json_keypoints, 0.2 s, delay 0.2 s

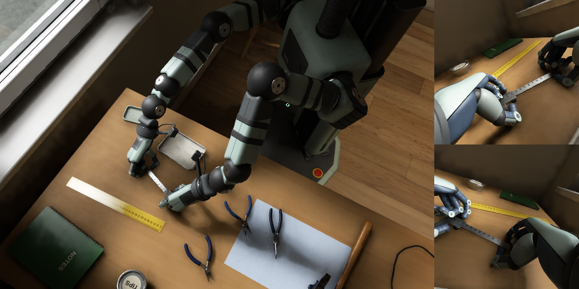R 641 187 0, -12 52 -84, 92 38 10, 16, tips 15 19 90, 14 60 92, 5 36 62, -8 34 56. L 591 272 -1, 27 -44 -86, -89 -45 -4, 19, tips 14 -18 90, 14 -61 91, 5 -37 62, -9 -34 55. Camera 608 622 1048, -17 -40 -90, -96 29 5
{"right": {"points": [655.3, 124.0, 101.3, 624.4, 179.9, -1.9, 658.0, 193.6, 1.9], "thumb": [14.9, 19.3, 89.8], "index": [13.9, 60.2, 91.7], "middle": [5.3, 36.4, 62.4], "ring": [-8.1, 33.8, 55.5]}, "left": {"points": [559.5, 324.7, 102.5, 574.1, 263.6, -1.6, 608.5, 281.1, 0.2], "thumb": [14.1, -17.7, 90.1], "index": [13.7, -61.2, 91.3], "middle": [5.4, -36.7, 62.1], "ring": [-8.7, -33.9, 55.5]}}

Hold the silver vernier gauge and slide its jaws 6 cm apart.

{"right": {"points": [655.8, 124.4, 99.2, 628.6, 181.7, -3.6, 654.4, 192.3, -0.7], "thumb": [14.0, 23.3, 90.8], "index": [15.2, 51.8, 91.8], "middle": [5.3, 36.5, 63.1], "ring": [-8.3, 33.6, 56.1]}, "left": {"points": [564.3, 327.4, 102.5, 582.3, 268.0, -1.3, 609.9, 282.1, 0.0], "thumb": [14.3, -20.2, 91.3], "index": [15.1, -52.8, 91.4], "middle": [4.7, -36.7, 62.3], "ring": [-8.8, -33.9, 55.6]}}
